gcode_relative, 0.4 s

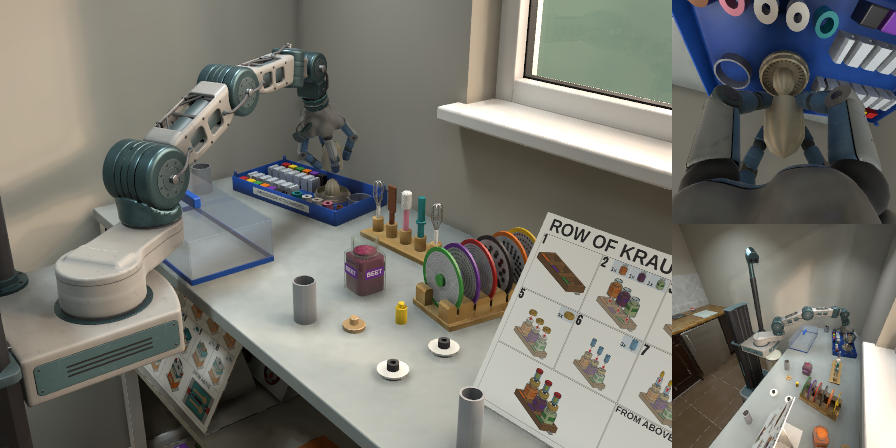R 774 338 105, 34 12 -93, 35 90 24, 50, tips 0 -34 157, 34 0 157, 0 35 158, -35 0 158. Base. Camera -302 -1128 701, 55 74 -39, 80 -60 -1

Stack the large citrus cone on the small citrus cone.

G91 G1 X-1.5 Y-0.7 Z-25.6 A-0.9 B2.5 C-0.1 S35.4
